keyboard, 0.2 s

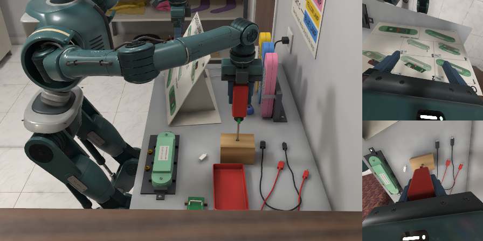R 149 635 996, 0 100 0, 100 0 -9, 42. L -28 611 1405, 0 100 0, 5 0 100, 110. Base. Camera 1638, -2 58 82, 100 3 0

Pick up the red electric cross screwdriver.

R> a20 r20 w6 x10
